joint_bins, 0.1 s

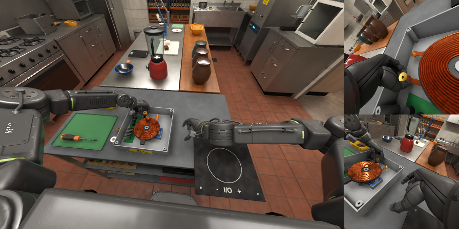R joints 78 46 -103 135 27 -57 106, 402 -25 153, -6 43 -90, 99 16 1, 40, tips 12 3 105, 13 75 105, 5 36 62, -8 34 55, -17 33 50. L joints 87 49 -119 86 96 -22 -11, 568 223 61, 0 2 -100, -73 68 1, 17, tips 14 -24 104, 21 -53 105, 6 -54 105, -8 -36 47, -18 -35 43. Torso joints 819. Base. Head 6 51. Camera 128 6 623, 62 6 -78, 10 -99 0

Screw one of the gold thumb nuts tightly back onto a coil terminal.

128 128 128 128 128 128 128 126 128 128 128 128 128 128 128 128 128 128 128 128 128 128 128 119 122 144 111 145 102 83 5 128 128 128 128 128 128 128 128 128 128 128 128 128 128 128 128 128 128 128 128 128
